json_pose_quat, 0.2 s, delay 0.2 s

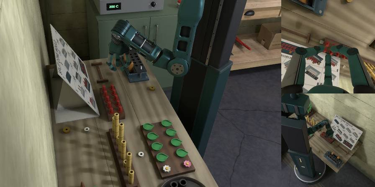R 171 -271 978, 0 -3 -100, 59 81 -2, 21, tips 0 -21 150, 15 9 149, -16 9 149. Base. Camera 910 544 1741, -57 -51 -64, -70 71 6
{"arm": {"position": [0.171, -0.271, 0.978], "rotation": [0.003, 0.311, 0.950, -0.014], "gripper": 0.021, "thumb": [0.000, -0.021, 0.150], "index": [0.015, 0.009, 0.149], "middle": [-0.016, 0.009, 0.149]}, "base": [0.000, 0.000, 0.000]}

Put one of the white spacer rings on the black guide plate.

{"arm": {"position": [0.264, -0.237, 0.996], "rotation": [0.014, 0.233, 0.972, -0.015], "gripper": 0.034, "thumb": [0.000, -0.026, 0.153], "index": [0.022, 0.013, 0.152], "middle": [-0.022, 0.013, 0.152]}}
